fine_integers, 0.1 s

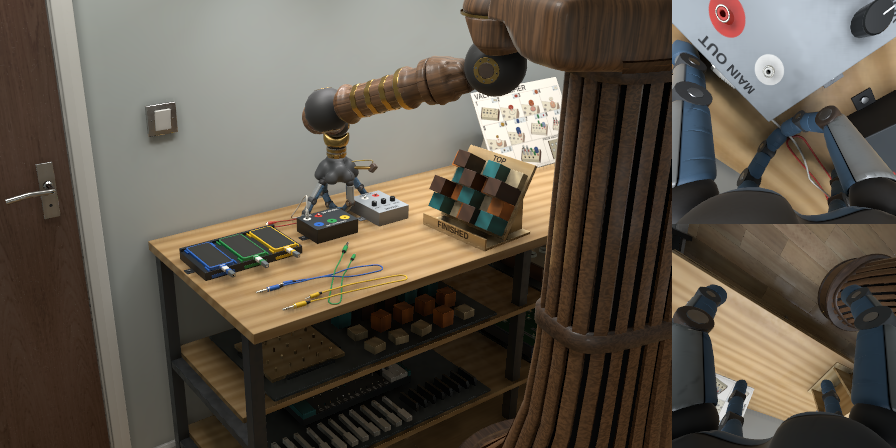R 411 -497 283, 0 0 -100, 0 100 0, 195, tips 0 -110 179, 109 0 179, 0 109 179, -109 0 179. L 785 312 2, 0 0 -100, -94 -34 0, 0, tips 0 8 164, 136 0 166, 0 -8 164, -135 0 166. Base. Camera -1331 1165 938, 85 -34 -39, -38 -93 -1
41110,-49703,28284,-4,-31400,-8,19540,0,-10963,17891,10945,2,17896,1,10942,17898,-10945,2,17896,78496,31179,221,-25705,18052,-2,0,0,770,16399,13606,-38,16596,-23,-843,16409,-13533,3,16606,0,0,0

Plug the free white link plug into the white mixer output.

41133,-49682,28283,-3,-31391,2,19540,0,-10955,17894,10935,2,17900,1,10935,17900,-10935,2,17900,78609,31277,553,-25664,18110,19,0,0,394,16129,13874,-31,16355,-22,-306,16039,-13161,0,16869,1,6,-2
